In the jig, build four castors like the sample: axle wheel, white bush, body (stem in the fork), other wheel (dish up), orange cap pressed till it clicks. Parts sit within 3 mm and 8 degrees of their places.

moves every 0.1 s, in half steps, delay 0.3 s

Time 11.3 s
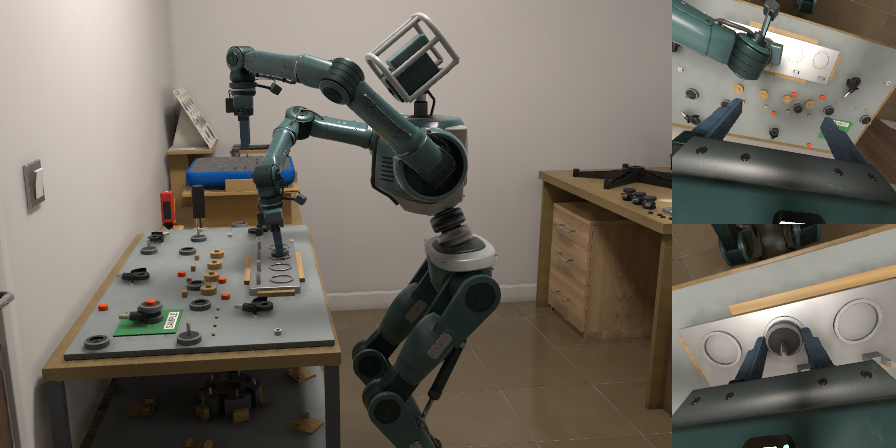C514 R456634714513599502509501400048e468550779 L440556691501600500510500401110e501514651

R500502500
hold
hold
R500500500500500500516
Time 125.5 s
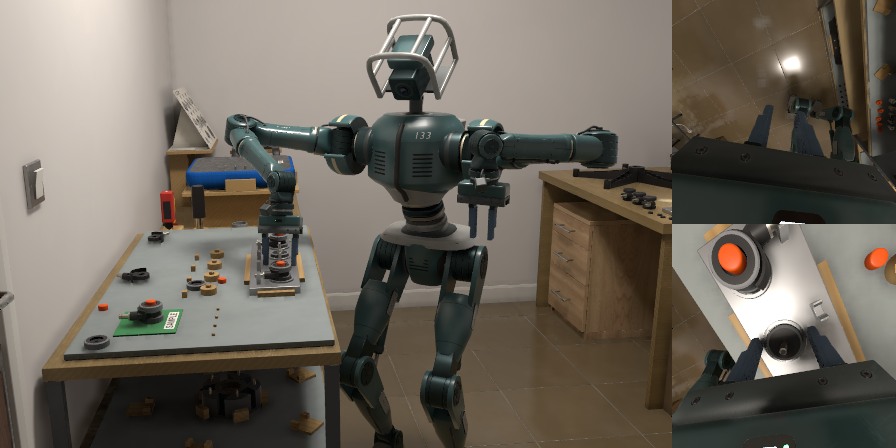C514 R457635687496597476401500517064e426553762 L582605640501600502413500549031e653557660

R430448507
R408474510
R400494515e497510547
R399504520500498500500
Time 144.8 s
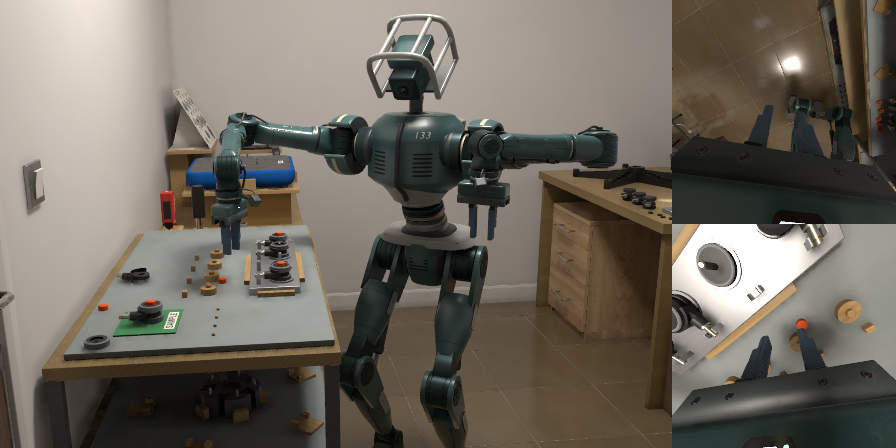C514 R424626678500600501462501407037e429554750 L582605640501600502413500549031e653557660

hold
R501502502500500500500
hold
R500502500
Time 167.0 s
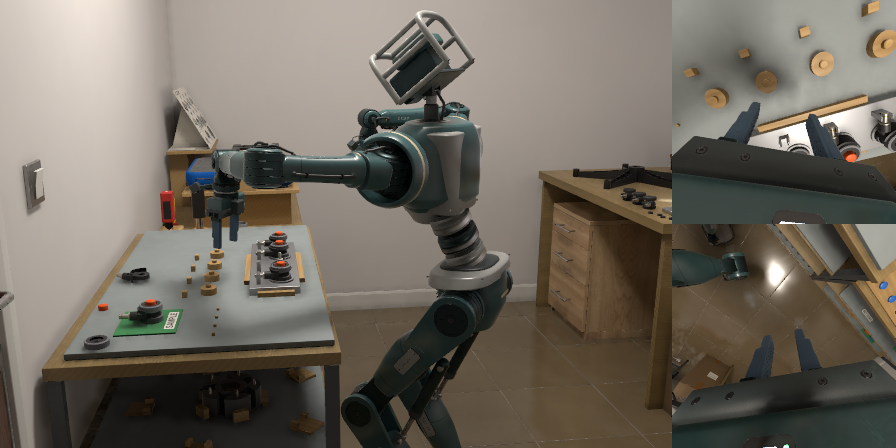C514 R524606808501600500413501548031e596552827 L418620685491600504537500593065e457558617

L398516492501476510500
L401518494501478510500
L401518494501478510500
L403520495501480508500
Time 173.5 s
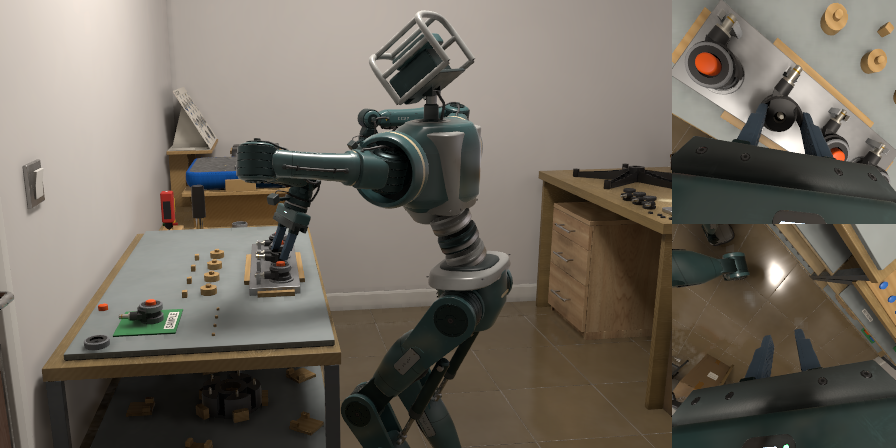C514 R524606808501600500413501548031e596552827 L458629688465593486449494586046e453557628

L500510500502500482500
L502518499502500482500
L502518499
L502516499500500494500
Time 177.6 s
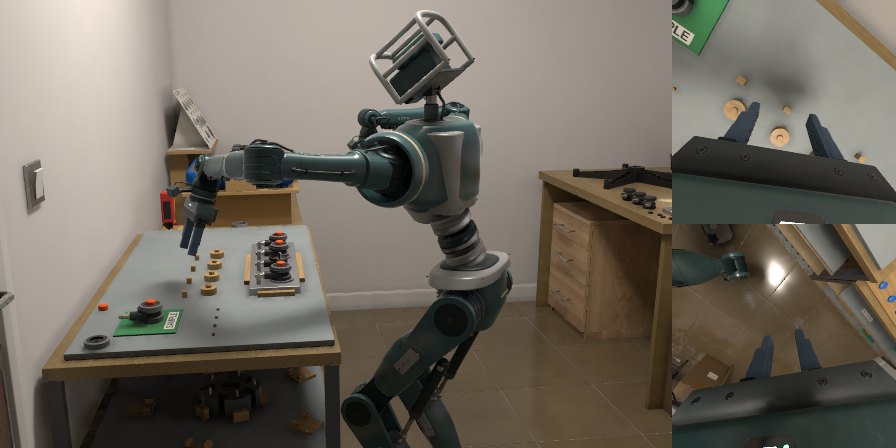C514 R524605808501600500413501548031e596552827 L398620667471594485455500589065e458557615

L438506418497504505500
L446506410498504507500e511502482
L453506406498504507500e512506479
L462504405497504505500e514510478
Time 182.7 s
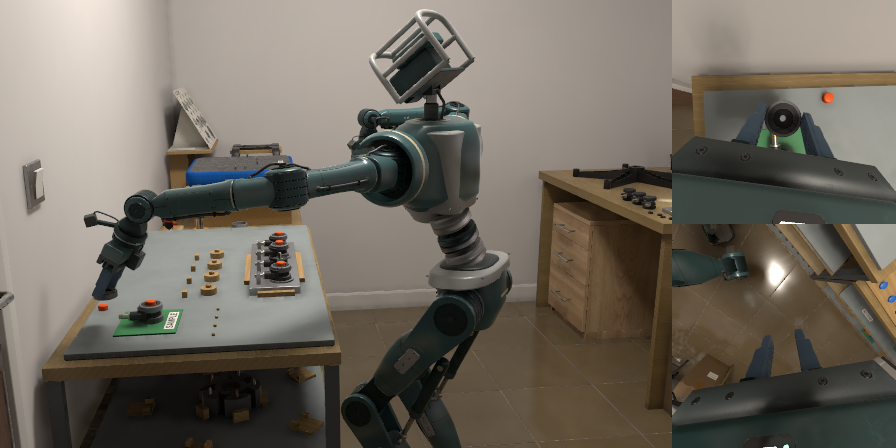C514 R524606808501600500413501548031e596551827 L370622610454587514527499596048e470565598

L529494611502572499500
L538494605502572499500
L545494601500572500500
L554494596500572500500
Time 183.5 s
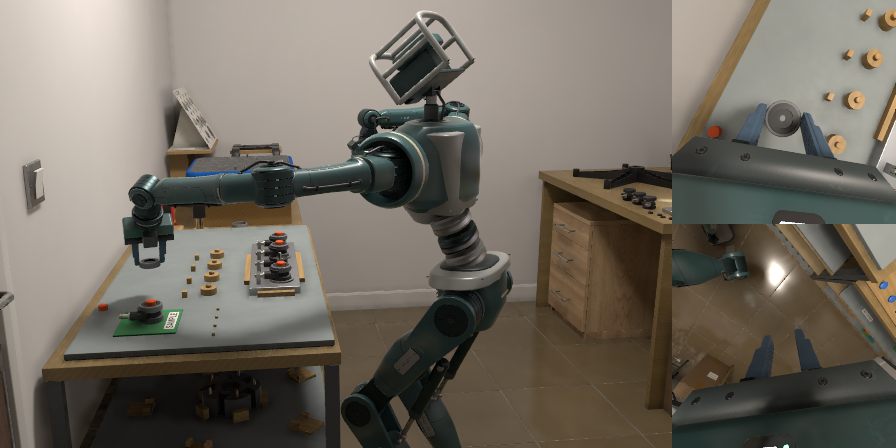C514 R524606808501600500413501548031e596552827 L387619657491587548598499520048e463566607

L591494564500572500500e490496514
L596492558500570500500
L600494551500570500500
L601494544502568499500
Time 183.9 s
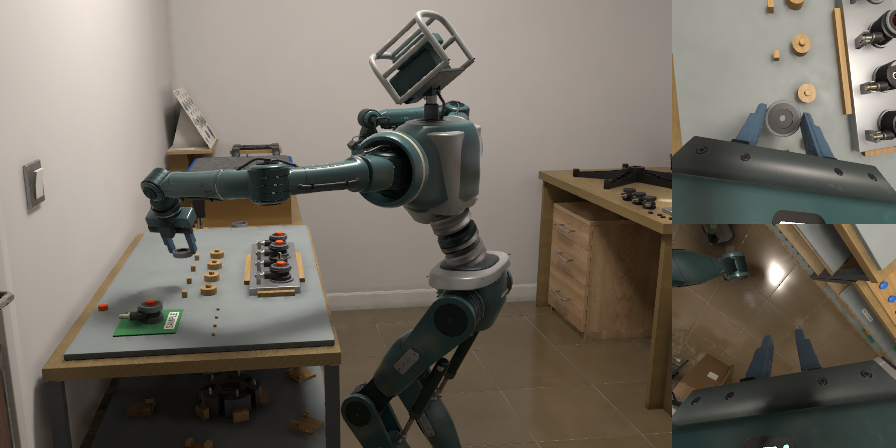C514 R524606808501600500413501548031e596552827 L406618672518587546594499466048e461565610

L604494539501566497500
L606494532499564498500
L606494527500560500500
L606500521500556500500e497494505
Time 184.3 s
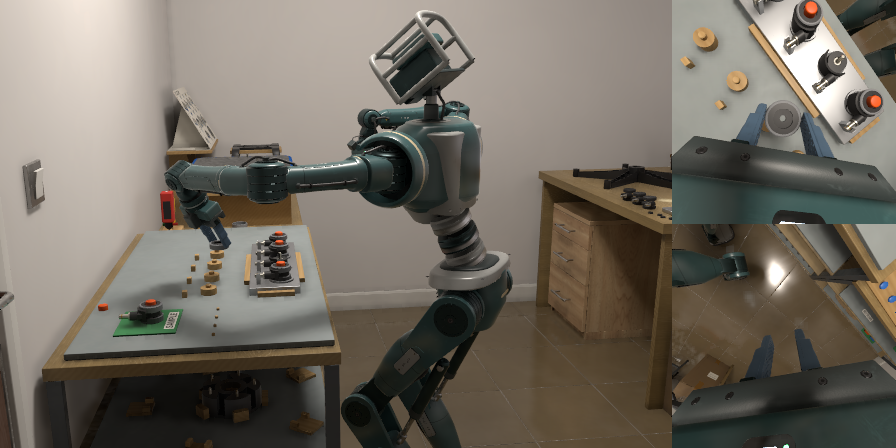C514 R524606808501600500413501548031e596552827 L428616682539587532564500423048e460565612

L603508518499552498500e493496511
Re501506502 L589522514499544498500e494502515
L568532508500534500500
L537522504502520499500
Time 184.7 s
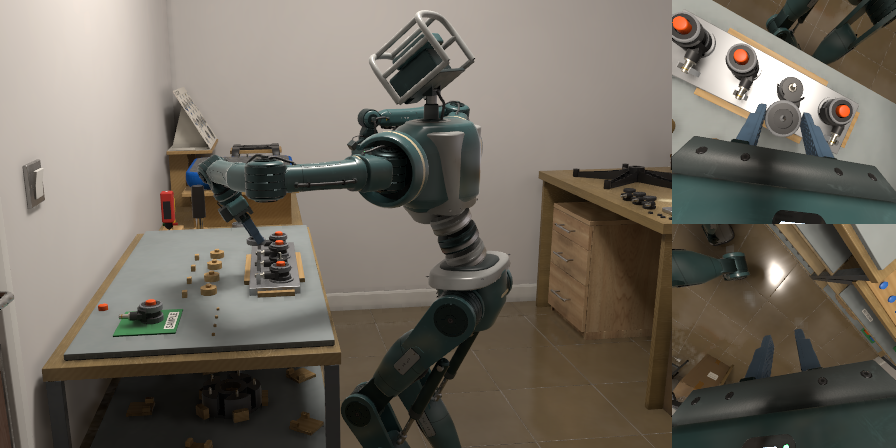C514 R524605808501600500413501548031e596551827 L451616687548587512525499403048e459564613

hold
hold
hold
L498506501
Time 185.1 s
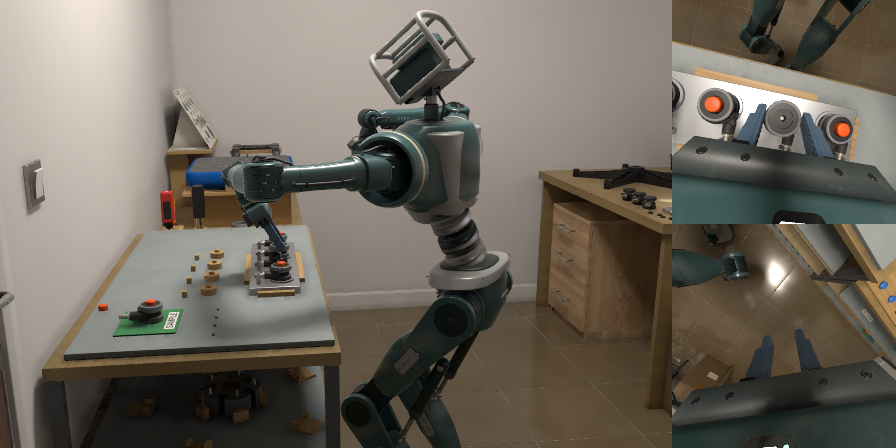C514 R524606808501600500413501548031e596552827 L461621688550587504509500400048e458565615

L497512499498500501500
L499514498
L500514500
L500522500
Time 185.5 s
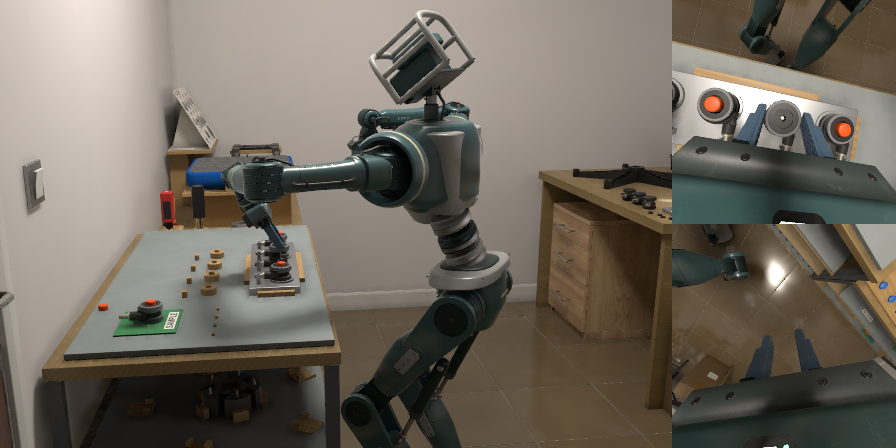C514 R524606808501600500413501548031e596552827 L460622688550587504509499400048e458565615

L500528500
L500518500
L500506500
hold
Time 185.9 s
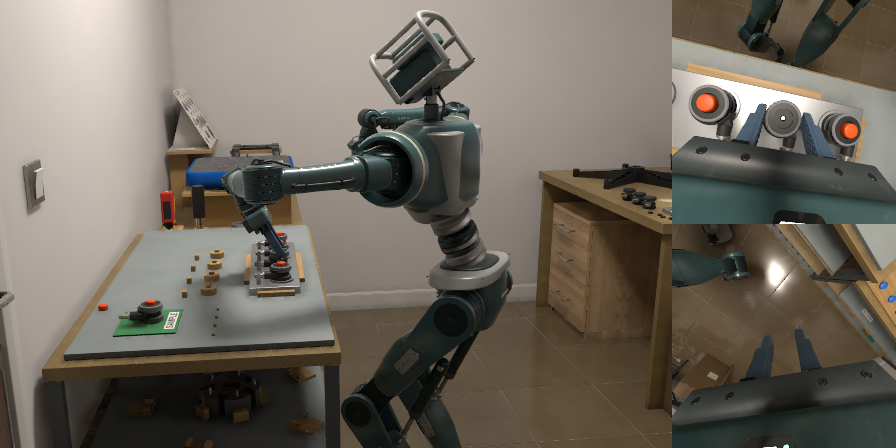C514 R524606808501600500413501548031e596552827 L460627688550587504509499400048e457567616

hold
L500504500500500500516
hold
L500502500
hold
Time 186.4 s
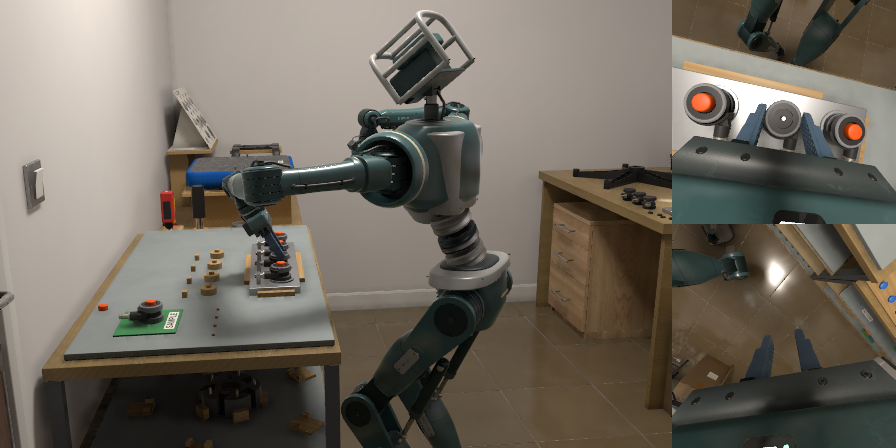C514 R524606808501600500413501548031e596552827 L460627688550587504509499400050e457567616

hold
hold
hold
hold
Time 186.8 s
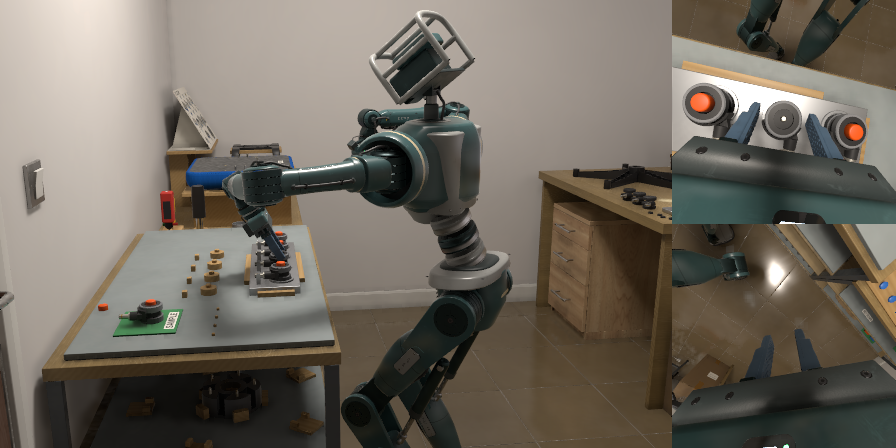C514 R524606808501600500413501548031e596552827 L461627688550587504509499400064e457567616

L492472496500494500474
L482444491500484500500
L457446472500466500500
L428464457500448500500
L414484447500436500500
L410498446500432500500
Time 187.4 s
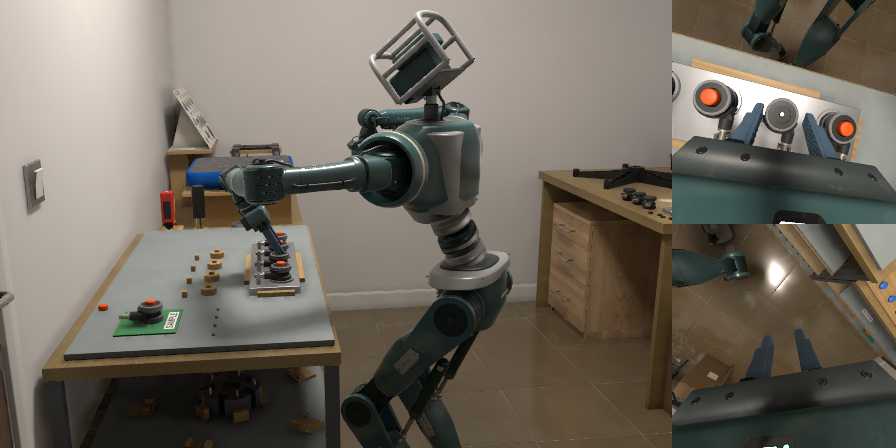C514 R524606808501600500413501548031e596552827 L458620686549587508518499402046e460565611

L412508447500430500500
L412512447500428500500
L415512449500428500500
L420512451498428501500
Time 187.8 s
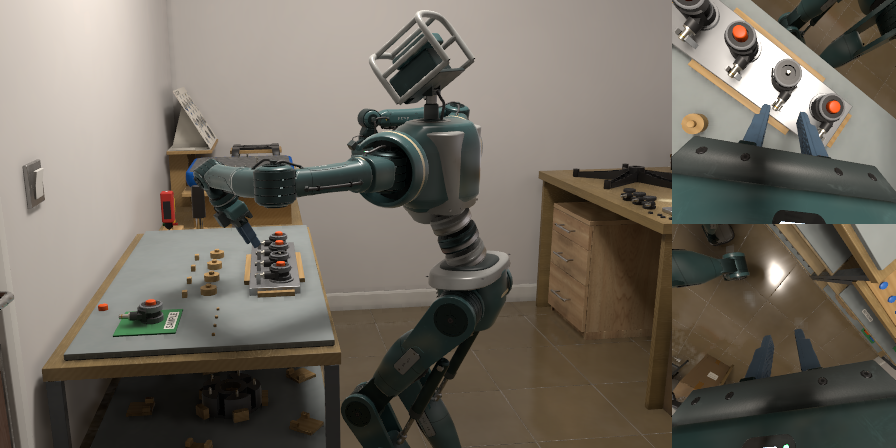C514 R524606808501600500413501548031e596552827 L439617675540587530562499421038e467566601

L421510453499428503500
L421510453501428502500
L420510451500428500500
L421510453500428500500e508496491
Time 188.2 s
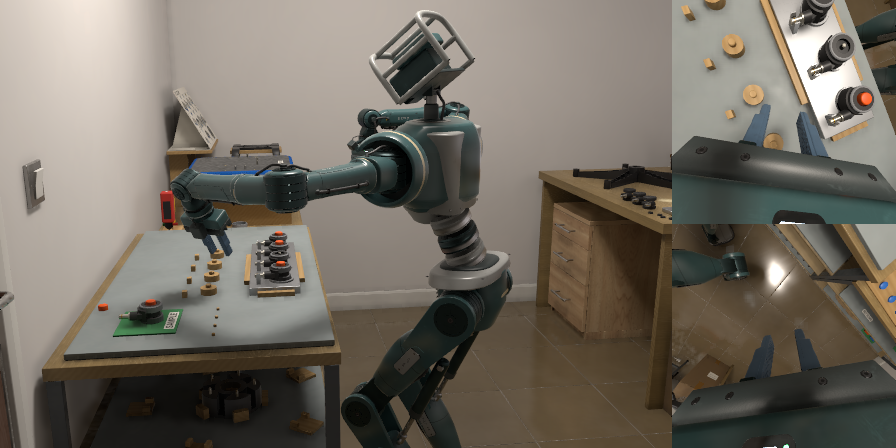C514 R524606808501600500413501548031e596552827 L420619664518587546594499466038e473567596

Re502496499 L421510453501428502500e505494496
L421510453499428503500
L420510451498428501500
L417512450500428500500
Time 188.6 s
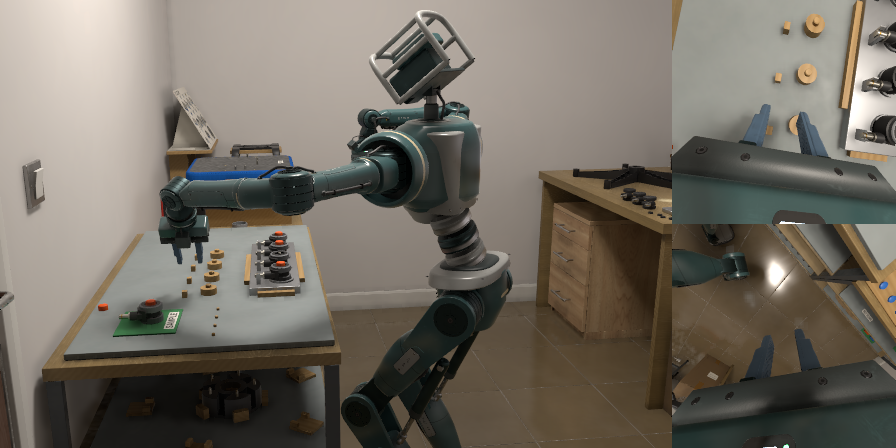C514 R524605808501600500413501548031e596552827 L403622654491587549598498520038e475566594

L415512449500428500500
L411512448500428500500
L407516445498428501500
L410524446498432501500
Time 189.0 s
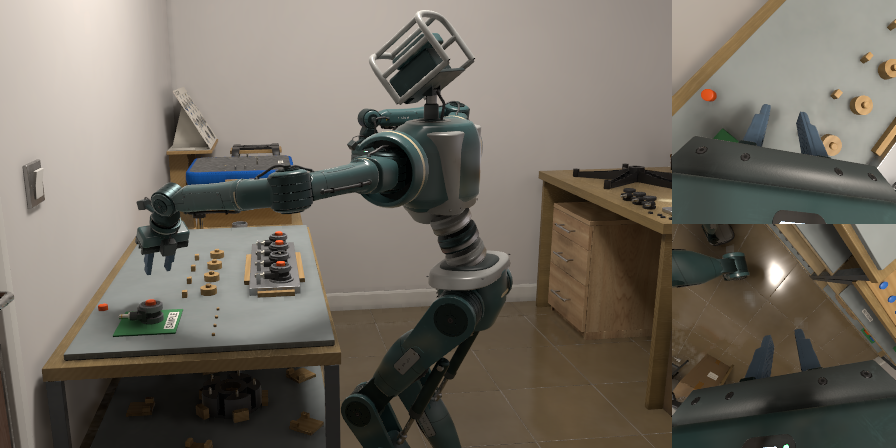C514 R524605808501600500413501548031e596552827 L385624643467587537573498568038e471567597

L423534454500446500500e452506565
L444540466500460500500
L469524483498478501500
L490510497
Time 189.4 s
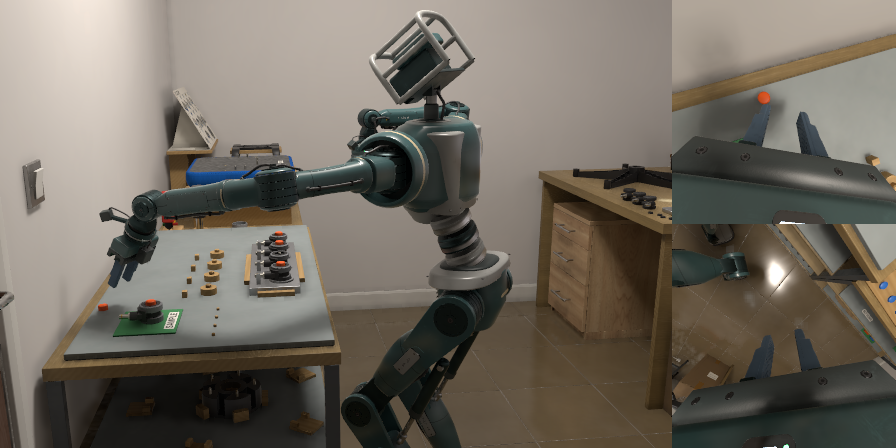C514 R524606808501600500413501548031e596552827 L365628631454587516529498596038e461568609

hold
hold
L501518502
L499532504
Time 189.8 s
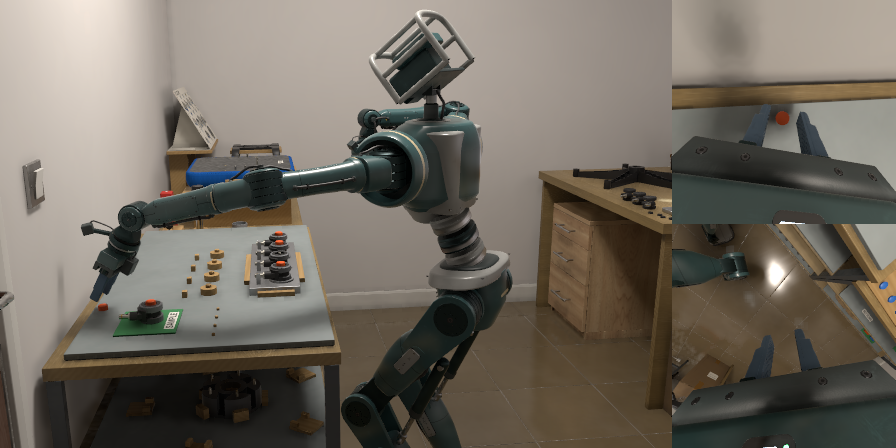C514 R524606808501600500413501548031e596552827 L359633628452587509516499599038e458569614

L499530504
L501518502
L502508499
hold
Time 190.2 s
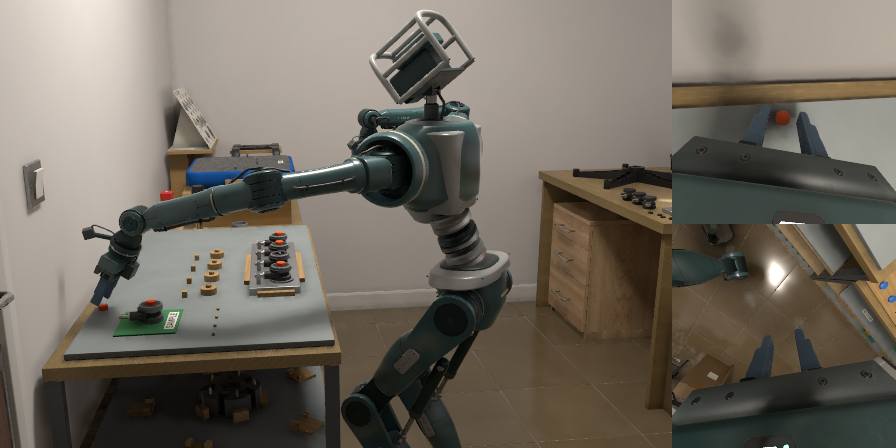C514 R524606808501600500413501548031e596552827 L359637628452587509516499599038e458571615

hold
L500500500500500500462
hold
hold
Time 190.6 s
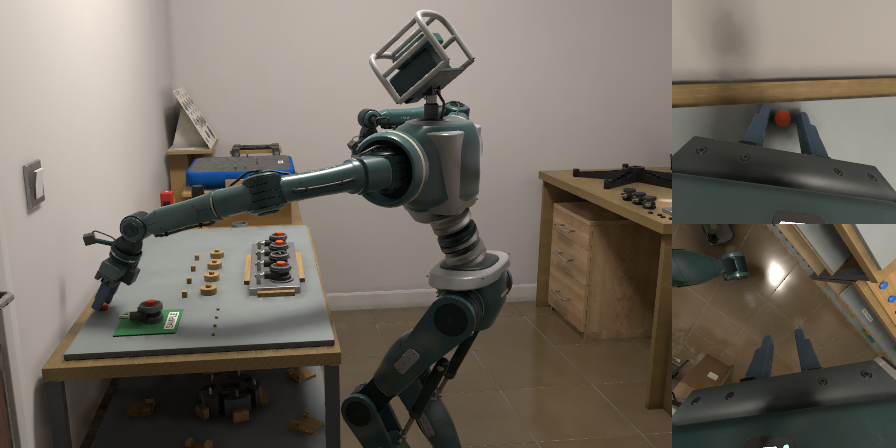C514 R524606808501600500413501548031e596552827 L359639629452587509516499599038e458572615

hold
hold
hold
hold
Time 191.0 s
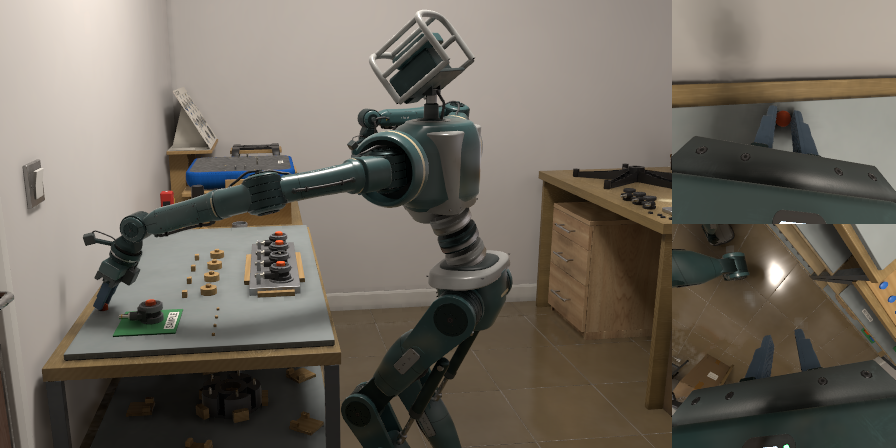C514 R524606808501600500413501548031e596552827 L359639629452587509516499599021e458572615

hold
L501470502
L507442508500504500500
L532438531500522500500
L557452557500540500500
L573468570500548500500
L581478576502552499500
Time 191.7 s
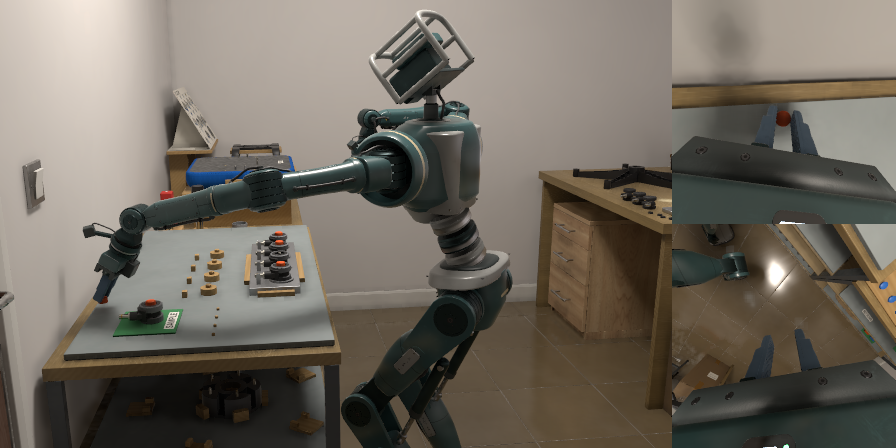C514 R524606808501600500413501548031e596552827 L361631630452587510519499598021e461567610

L587486576501556497500
L589488575499560498500
L593490574500562500500
L596488571502564499500
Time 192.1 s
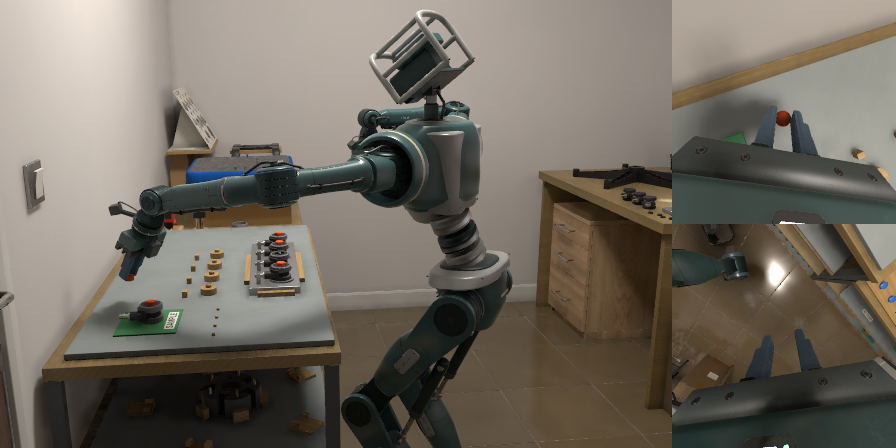C514 R524606808501600500413501548031e596552827 L377624645459587527553499585021e469566600

L597490566501566497500
L598488564501568497500
L601488561499566498500
L602488558500564500500
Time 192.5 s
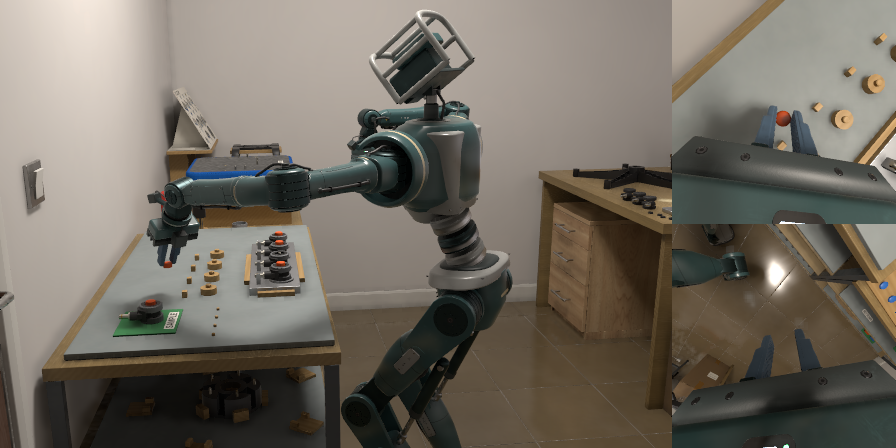C514 R524606808501600500413501548031e596552827 L397621660475587542585500552021e473566595

L603490556502564499500
Re502500499 L604490551501564497500e495492504
L605490547499562498500
L606488544500558500500
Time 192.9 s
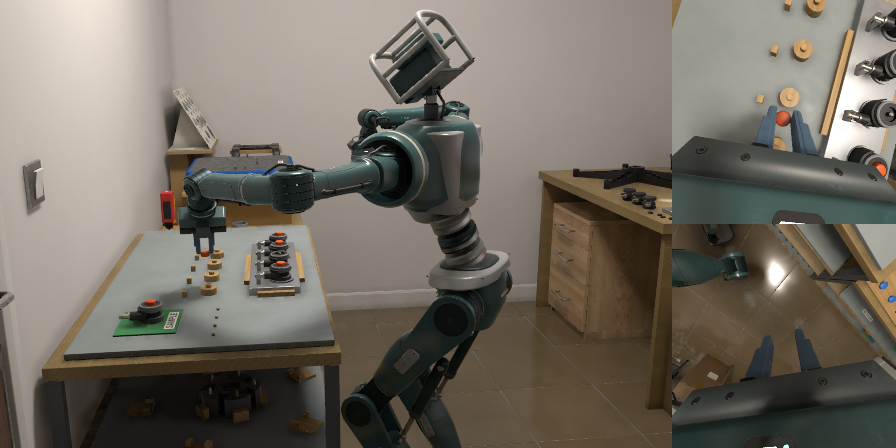C514 R524606808501600500413501548031e596552827 L419618673498587549600500505021e474566594

L605496541499554498500
L601506537501550497500
L588522529501542497500
L568530521500530500500
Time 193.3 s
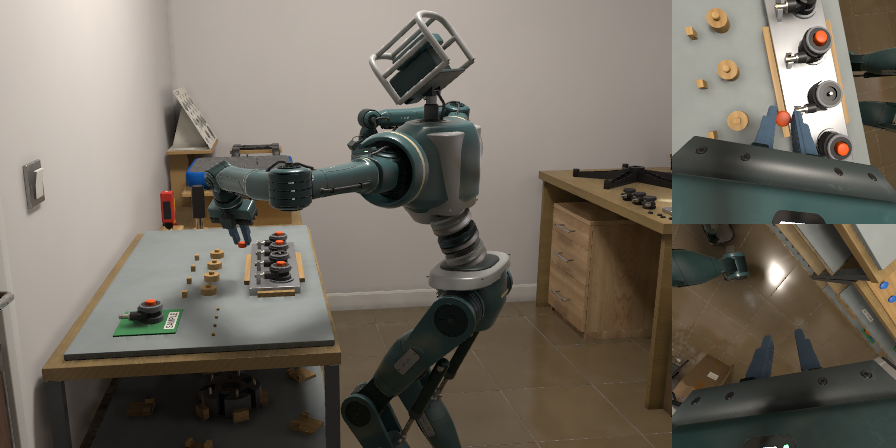C514 R524606808501600500413501548031e596552827 L442616683519587545592500461021e472565596

L538522512500516500500
hold
hold
hold
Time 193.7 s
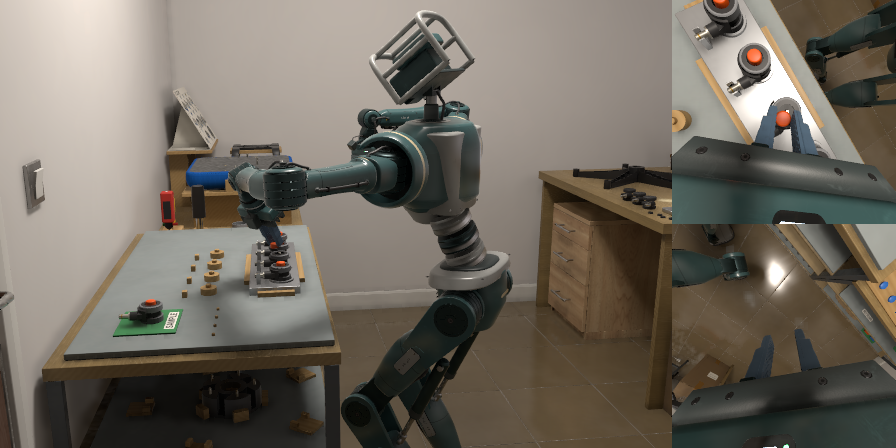C514 R524606808501600500413501548031e596552827 L460621688532587538577499437021e470566598

L500500500500500500500
hold
L500506500
L498510501
L498512501
L500512500
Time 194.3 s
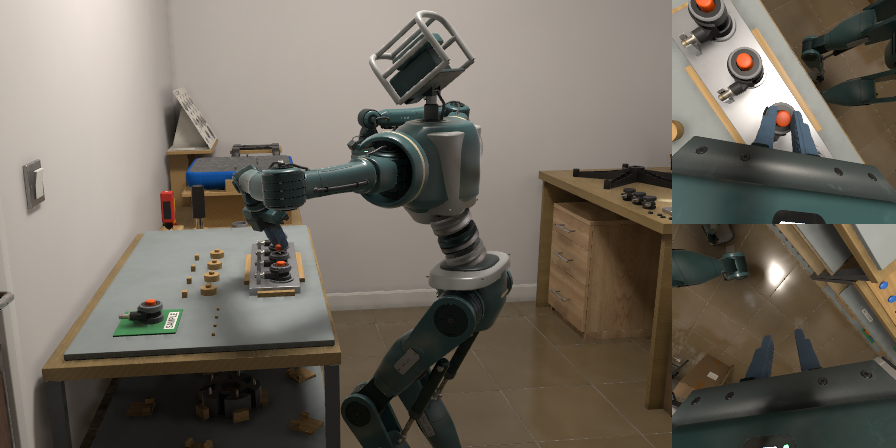C514 R524606808501600500413501548031e596552827 L460621689532587538577499436021e470566598

L500512500
L500512500
hold
L500502500
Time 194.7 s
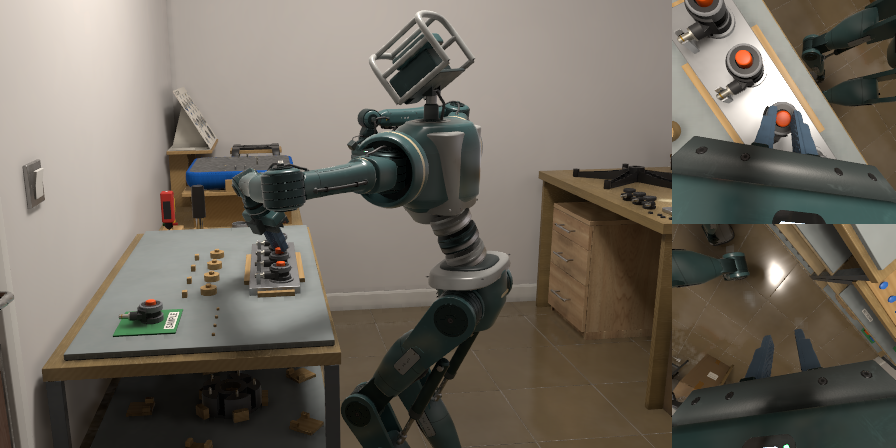C514 R524606808501600500413501548031e596552827 L460624689532587538577499436021e470566599

hold
hold
L500502500500500500510
hold
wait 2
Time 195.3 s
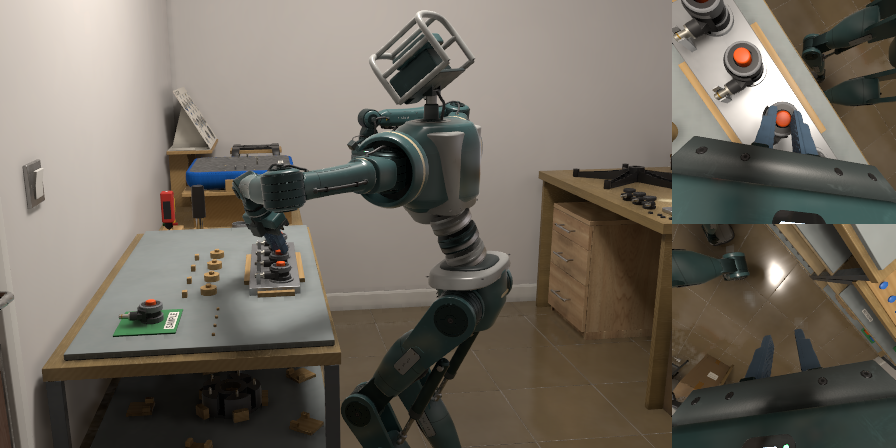C514 R524606808501600500413501548031e596552827 L460625689532587538577499436021e470567599

L500494500
L500482500
L492480507
L480490522e481490525
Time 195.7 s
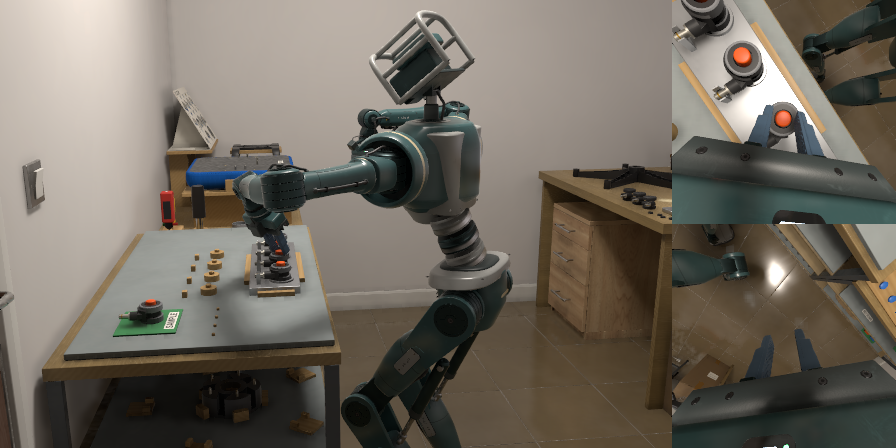C514 R524606808501600500413501548031e596552827 L460625689532587538577499436031e470567599

L477502525
L487510513
L499510503
L500506500
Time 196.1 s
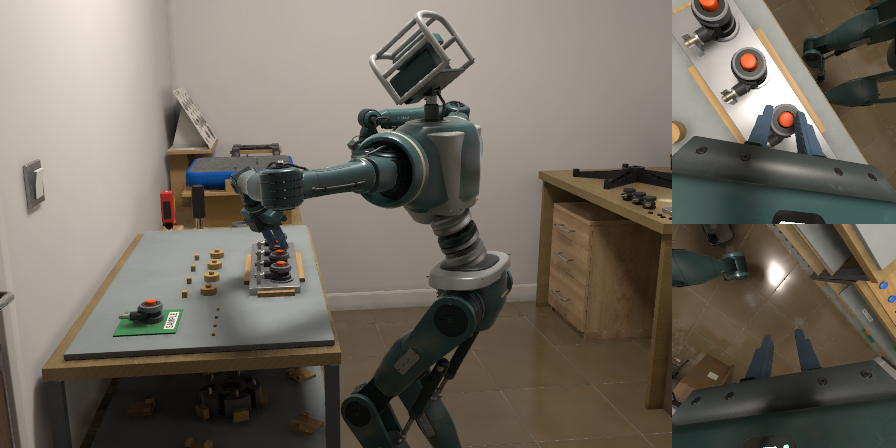C514 R524606808501600500413501548031e596552827 L457622692532587538577499436031e466565602

hold
hold
L503510501
L503518503
